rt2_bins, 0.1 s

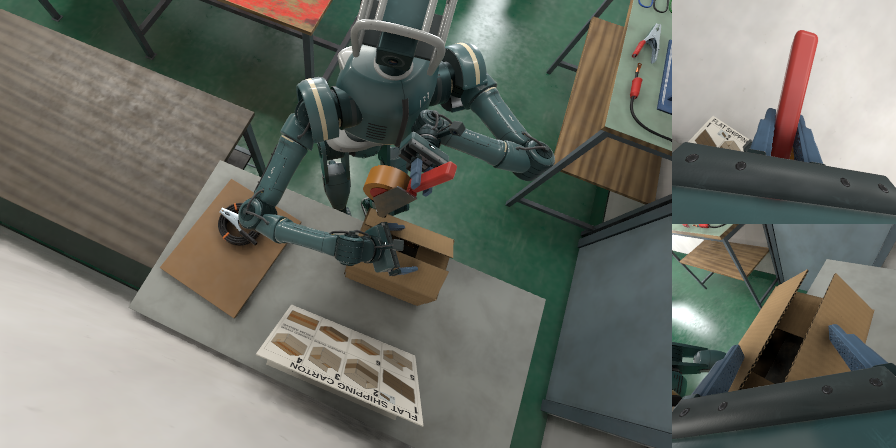R 458 -88 246, 7 79 -60, 100 -8 1, 108. L 382 -79 485, 81 -49 31, -58 -71 41, 22. Base. Camera 615 -367 1162, -29 12 -95, 31 95 3

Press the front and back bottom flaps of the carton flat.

0 130 129 123 131 130 142 4 124 115 120 128 128 128 255 128 128 128
